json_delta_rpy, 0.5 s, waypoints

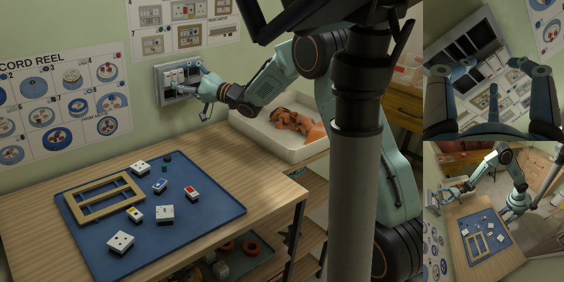R 699 -22 239, 95 32 1, -16 45 88, 64, tips 0 -42 147, 33 19 146, -34 21 146. Base. Camera -199 530 663, 68 -51 -53, -59 -81 1

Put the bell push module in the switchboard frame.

{"arm": {"position": {"x": -108.8, "y": 85.5, "z": -41.4}, "rotation": {"roll": -25.9, "pitch": 20.9, "yaw": -7.8}, "grip": 0.44, "thumb": {"thumb_x": 0.0, "thumb_y": 2.7, "thumb_z": -0.5}, "index": {"index_x": 1.1, "index_y": 0.5, "index_z": 0.5}, "middle": {"middle_x": 0.8, "middle_y": -0.2, "middle_z": -0.3}}, "base": {"forward": -0.1, "left": 0.1, "turn_left": 0.0}}
